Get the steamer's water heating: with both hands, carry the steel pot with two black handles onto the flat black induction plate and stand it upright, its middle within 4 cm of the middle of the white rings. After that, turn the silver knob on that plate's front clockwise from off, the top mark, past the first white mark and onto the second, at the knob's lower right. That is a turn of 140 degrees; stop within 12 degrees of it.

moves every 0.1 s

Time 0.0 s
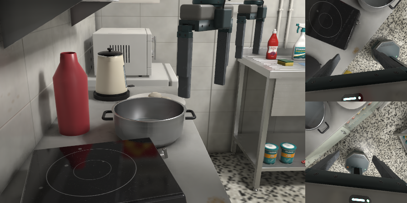C518 R586545518500600500567500575128e654474569 L529545405500600500567500575128e575455472

R502499500500500500492 L502499500500500500494
R499499499499501502500 L499498503501500501500
R495499496497501505480 L494497509503501503488
R490499493493503510500 L487495517506502505500
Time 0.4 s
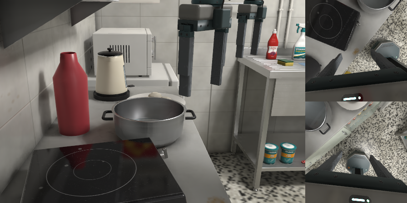C518 R585545517497600498567503574107e654474570 L527545406499600502567500574110e575455472

R485499490490504514484 L481494524509503508487
R481498488488505517500 L477493530511504509500
R479497487487505518484 L474492533512504510487
R477497486487505519500 L472491534512504511500
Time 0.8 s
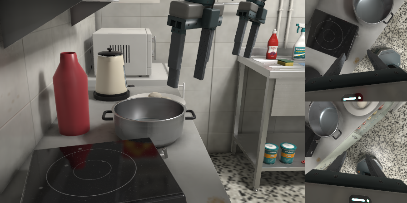C518 R578544513478597486568526568075e659479575 L519543416489598514570498571084e576451471

R477496486486506519485 L472491534513504511488e501488492
R477496486486506520500 L472491534513503511500e500488491
R477495486486506520484 L472491534513504511487e499490490
R478495486486506520500 L472490534513504511500e498492491
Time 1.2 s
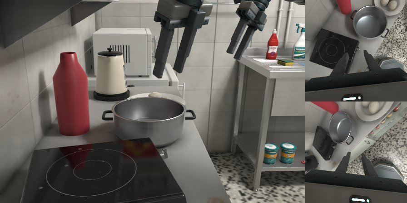C518 R570543508456586473564551558044e663487581 L509540427478593529574496568059e576447468

R478495487486506520484 L473491534512504511487e497495492
R478495487486506520500 L473490535513504511500
R478494487486506520500 L473490535513504511500
R478494487486505520500 L473490534513504511500
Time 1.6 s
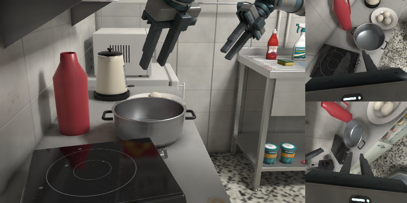C518 R562542504437569465554572543028e667498585 L499538439469585543577496563046e576445465

R478494488486506520500 L473489533513503511500
R479493488486506520500 L473489534512503511500
R480493489486506520500 L473489534513504511500
R480493489486506520500 L473489534513504511500
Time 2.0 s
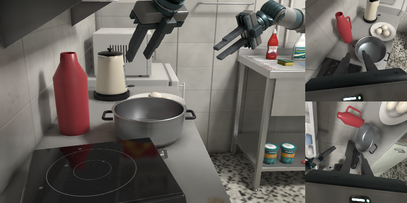C518 R554540500421546460538588527028e670516584 L489535451461573556580497560046e574445462

R480493489487506520500 L474489533513504511500
R480493489487506520500 L475489533512504511500
R481493490487506519500 L476489530512503510500
R485494492489505516500e507567463 L480490526510503509500
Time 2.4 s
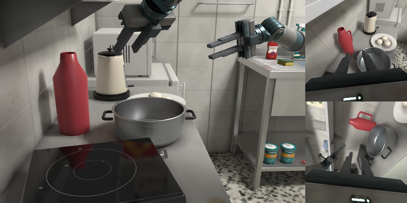C518 R547538496411522460519598511028e672539576 L480532461456560567583499556046e570447458

R489495494491504513500e506556465 L485492521508502507500
R494496497495503509500e504539473 L491494513505501505500
R497498499497502505500 L497496507
hold
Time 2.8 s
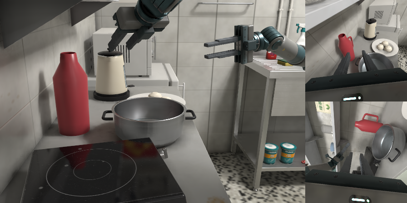C518 R544537495408511461510599504028e674554567 L476530466454553571584500554046e569449457

R501498500
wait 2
R502499500
hold
R503498500 L502498500
R504498500 L503497500
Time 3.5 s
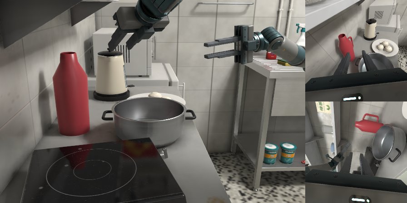C518 R544537495408511462510599504028e674555566 L476530466454553571584500554046e569449457

hold
hold
hold
hold
R502500500 L502500500
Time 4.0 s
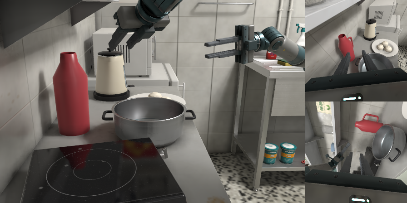C518 R545537495408511462510599504028e674555566 L477530466454553571584500554046e569449457

R502504500e499504501 L502504500e498507498
R502510500e499510501 L502510500e498513498
R502518500e499518501 L502517500e498521498
R501524500e500524500 L502524500e498528500
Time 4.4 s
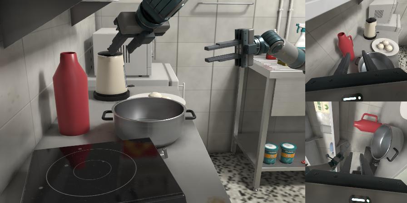C518 R545541495408511462510599504028e674558566 L477534466454553571584500554046e569452457

R501530500e501529499 L502530500e497533500
R501531500e501529499 L502531500e497534500
R502529500e500528500 L501529500e497532500
R502526500e500526501 L502526500e498531500
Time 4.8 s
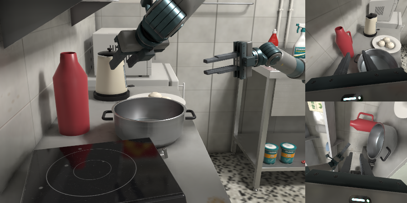C518 R545552495408511462510599504028e675568566 L477545466454553571584500554046e568461457

R502525500e499526501 L502525500e498531500
R502527500e499527500 L502526500e498532500
R502527500e499527500 L501527501e498532500
R501527500e499527500 L501527501e498531500
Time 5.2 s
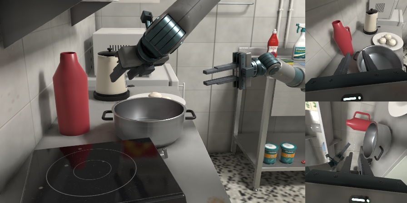C518 R545561495408511462510599504028e675577566 L477554466454553571584500554046e568471457

R501526500e499526501 L502526500e498530500
R501526500e499526500 L502525500e498530500
R502524500e499525501 L502524500e499530500
R502526500e499526501 L502525500e498531500
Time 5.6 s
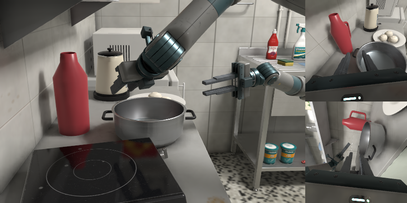C518 R545570495408511462510599504028e675586566 L477564466454553571584500554046e568480457

R502526500e499526501 L502526500e498531500
R502525500e499526501 L502524500e499530500
R501520500e498524502 L501520500e500528500
R501514500e497517502 L501513500e500521500
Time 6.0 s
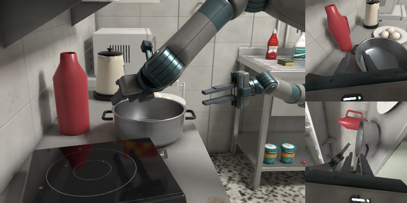C518 R545579495408511462510599504028e674596566 L477572466454553571584500554046e569489457

Re498509501 L502506500
hold
hold
hold
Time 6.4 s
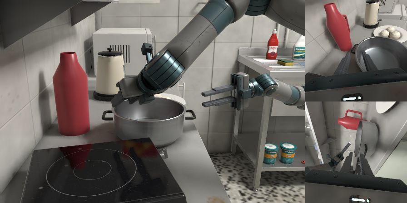C518 R545580495408511462510599504028e674598566 L477573466454553571584500554046e569491457

hold
hold
R501501499 L501500500
R499507499e501506495 L500507501
R496515498500499501500e501512489 L498516502
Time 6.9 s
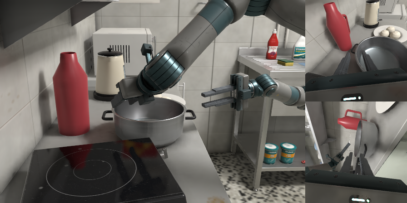C518 R544581495408511462510599504028e674598566 L477574466454553571584500554046e569492457

R490524496500498501500e500518482 L496526505501499500500
R485528495e497519477 L494532507
R482524492e492516475 L492530510
R480516491500499500500e488508478 L491524513500499501500
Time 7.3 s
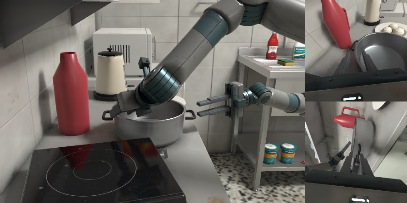C518 R540589493409510460509599504028e674605559 L474584468454553571584499555046e565499457

R481509491e485500483 L491516515
R483504492e485496487 L493512514
R489501495e489496492 L495506510
Re493497496
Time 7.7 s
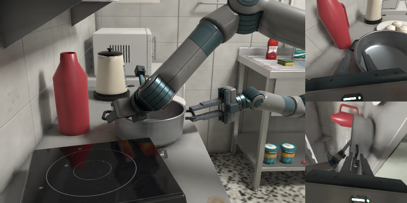C518 R533592491409510459509599504028e669605554 L471589473453553571583500555046e564504459

hold
L502498500
hold
R502499500500500500472 L502498501500500500460
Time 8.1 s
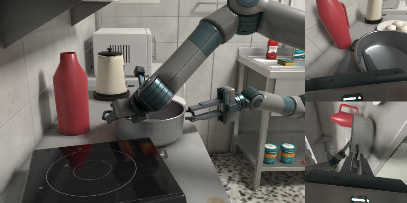C518 R533592490409510459509599504028e669605554 L471589473453553571583500556046e564504459

L501498500500500500460
L501498500500500500468
R502500501
hold
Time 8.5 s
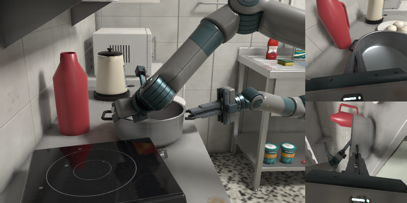C518 R533592490409510459510599502010e669605552 L471589473451553570582500558008e565504460

hold
R503495503 L500494498
R503488503 L501486498
R503476503 L501475498
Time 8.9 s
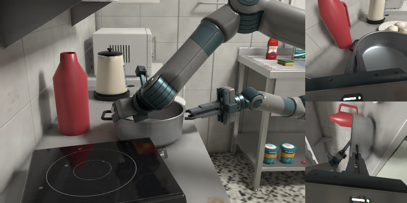C518 R532591489409510459510599502010e668605552 L471589473450553569581500559007e566503460

R504464504 L502462499
R505457504 L503454499
R505456504 L503452499
R504461503e489478511 L502457498
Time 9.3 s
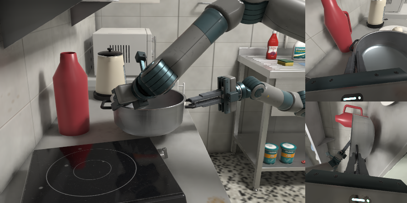C518 R533580490409510459510599502010e665601554 L471578473450553569581500559007e569496461

R503468503e491479511 L501464498
R503477503e494484509 L501473498
Re497489507
R504492503
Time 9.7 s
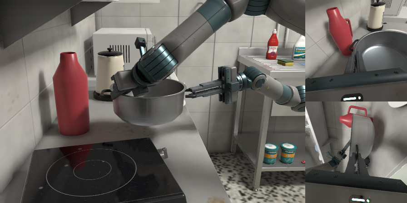C518 R532572490409510459510599502010e663596555 L471570473450553569581500559007e571491461

hold
hold
R502494495 L501492489
R501493485 L500490478500504500500
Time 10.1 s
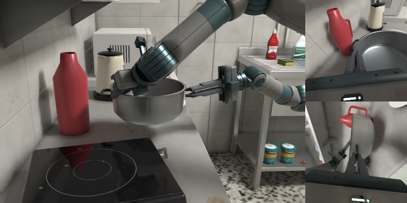C518 R532571489409510459510599502010e663596555 L471569473450553569581500559007e571491460

R498492474502497501500 L498489463500502500500
R496492466502495501500 L497488451500500500500
R494492461503493501500 L497489440500498501500
R493492456503492501500 L497490433499497501500
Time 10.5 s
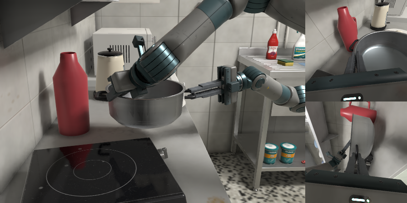C518 R530570478411510455510599502010e658595550 L469567459447553566578499563007e569489454

R491494454503490501500 L498492428499495501500
R491496452502490501500 L498492426499495500500
R490497452502490501500 L499494426500494500500
R490497451503491501500 L499494426500495500500
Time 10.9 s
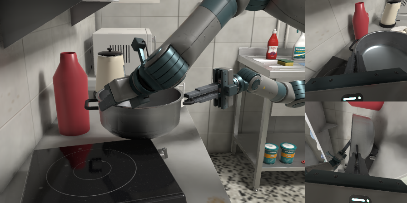C518 R526569461417510445509600503010e650587544 L468567435440553560570500571007e565488443

R489497451503490501500 L499495425500494500500
R489496451503491501500 L499495426499495500500
R489497452503492501500e472452480 L499496429499495500500
R490499455503494501500e474454476 L499497435499497500500
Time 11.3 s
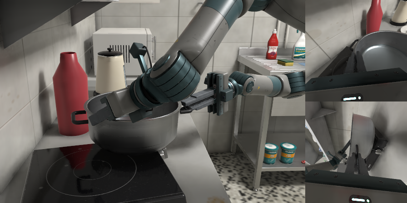C518 R521569443424510435509600504010e641575538 L466567411433553553562500579006e562488431

R492505463503496502500e481468476 L499503447
R495511473e487485476 L499509461
R498516486e494498483 L501513477499503500500
R500516495e497501490 L502513488499504500500
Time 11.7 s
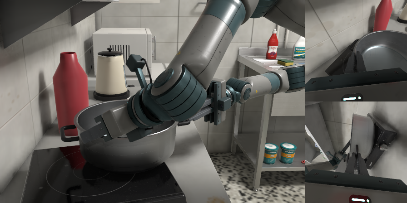C518 R519573431427509432508600505010e636568530 L465571396431552550558500581006e558492421

R501510502e499500496 L503507495
R502504504502501501518e499499498
Re499496500
Re499496500
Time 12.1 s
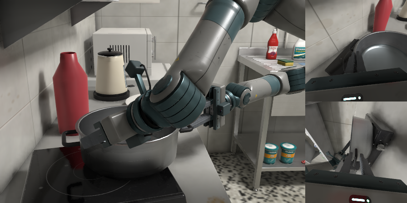C518 R519576432427509433508600505028e636569529 L466573396433553551560500580005e557494419

R502499499502500500500
R503498501 L500500498
R510497508e505509508 L495500494
R520495515 L488500489
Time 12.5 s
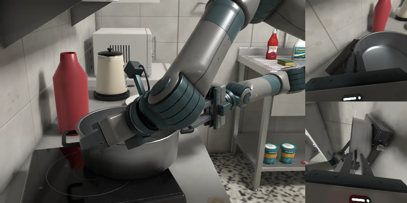C518 R519576432427510433508599507028e636569530 L465573395433553552561500579005e557494418

R533492526 L478499482
R543487534 L472499477
R551484540 L469499474
R555482542 L470499475
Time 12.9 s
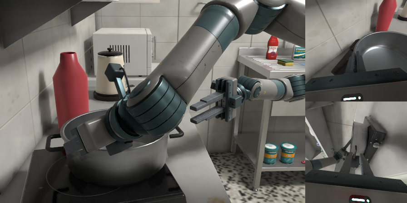C518 R531573442426511433508599507028e645582541 L457573388434553553562499579005e554500410

R557482542 L475499479
R557482542 L480498483
R554483540 L488498489
R551484537
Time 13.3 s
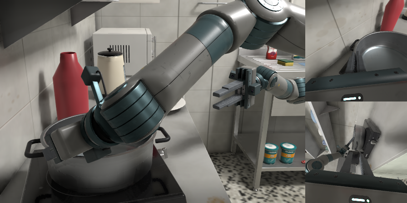C518 R549567457426511434508599507028e658588557 L449573382433553552561499579005e553506402

R542486530
R533489523 L501498500500500501540
R520493513 L501498500500499501540
L501499500500499501533
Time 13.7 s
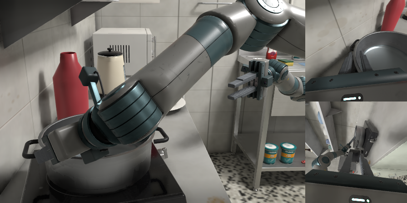C518 R561564466426510433508599507028e666588567 L449573382433553552561500579044e553507401

hold
hold
hold
L502497500
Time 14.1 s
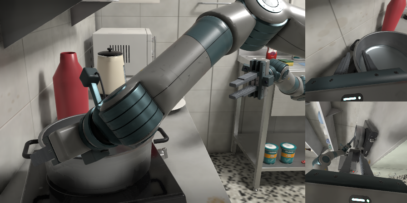C518 R561563466427510433508599507028e667588568 L449573382432553552561500580046e553507402

hold
hold
hold
R508497509 L508491495
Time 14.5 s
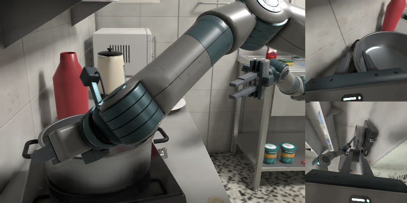C518 R561563467427510433508599507028e667588568 L449573382432553552561500580046e553506402

R515496519 L516482491
R526493534e527486533 L528470492498502500500
R533492543 L537462500494503501500
R538491551 L538464511488506502500
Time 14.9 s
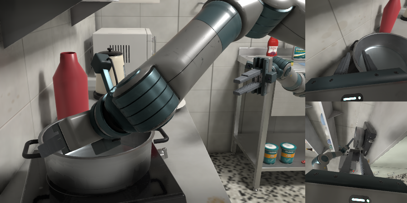C518 R568562476426510433508599507028e675585576 L456565380433553551562502579046e555498404

R540492555 L535470520483508503500
R541490556 L530481524479510504500
R541491556 L528488525478511504500
R541490556e561452543 L527493524478511504500
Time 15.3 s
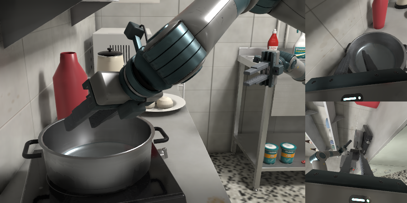C518 R581559495426510433508599507028e693576592 L466558387435561545568521570046e560489419

R541490556e564452538 L528495524478511504500
R541490557e565464529 L528496524478511504500
R541490557 L528498525477511504500
R542490556 L528499525477511504500
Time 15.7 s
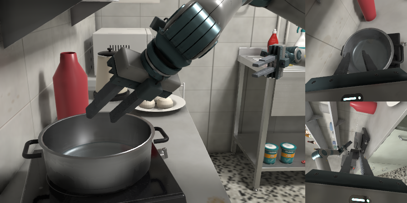C518 R594557514426510433508599507028e715564603 L475557395437569536575540553046e564486437

R542490554 L528500525478510504500
R540491552 L528500524478510504500
R537492548 L528500524478510504500
R530493539 L527500524478511504500
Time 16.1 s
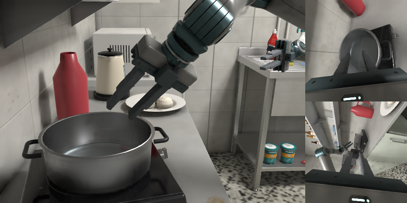C518 R607554533426511433508599507028e735569604 L484557403437574525577555531046e571487456

R523495529e526506497 L527501524478511503500
R513497517e514502499 L526501523478511503500
R506498507 L526501522478510504500
L526500523478510504500
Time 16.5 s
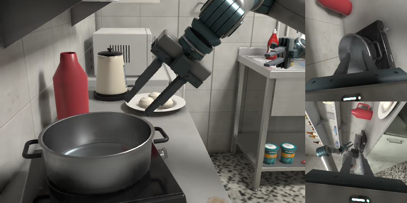C518 R613553541427510433508599507028e742570603 L493557412436576514577564505046e579492473

L526500523478510504497
R501499499 L526500523478511504500
L526502523478510504500
L525505523478510504500
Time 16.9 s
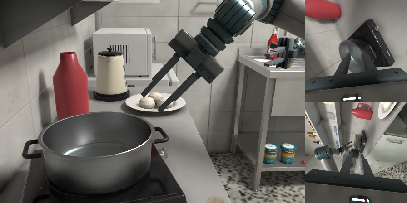C518 R613552541427510433508599507028e742570603 L501557420433575502573565479043e591501490

L524507522478510504497
L519507517482508503500e532528530
L514507510487506502500e523525522
L509506505491504502500e511537516
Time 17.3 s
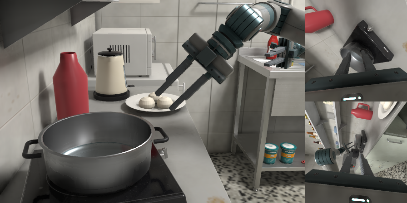C518 R613552541427510433508599507028e742570603 L508560427430571492567561458040e602511501

L507506504493503501500e502561514
L506506503493503501500e494586509
L507507507493504501497e492603502
L509512510489506502500e502603500
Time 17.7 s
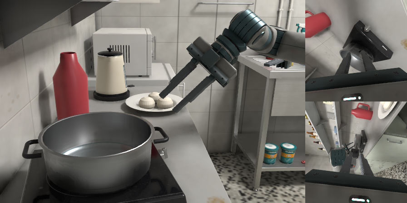C518 R613553541427510433508599507028e742570603 L511562428429570488565558451037e602535505

L512517512486508503500e512601497
L511516510487507503500e512588491
Le502572484
Le491557477
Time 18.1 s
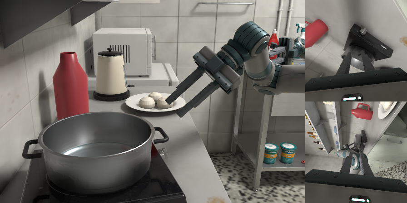C518 R613552541427510433508599507028e742570603 L514566432426566484559551438037e605565503

Le484548473
Le482545470
Le482542468
Le482540466
